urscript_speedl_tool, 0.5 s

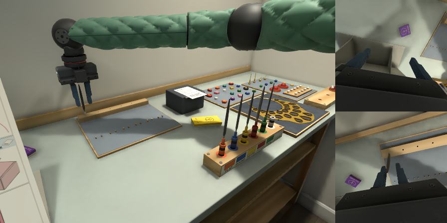R -285 257 599, 0 100 0, 81 0 58, 26. L -427 112 335, 0 100 0, 81 0 58, 110. Base. Camera 349, 0 45 90, 100 1 0

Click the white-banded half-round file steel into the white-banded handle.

speedl(in_tool([0.001, 0.002, 0.001, 0.00, 0.00, 0.00]), a=5) # right
rq_move(194) # right
speedl(in_tool([0.000, 0.000, 0.000, 0.00, 0.00, 0.00]), a=5) # left
rq_move(0) # left
set_base([0.000, 0.000, 0.000])
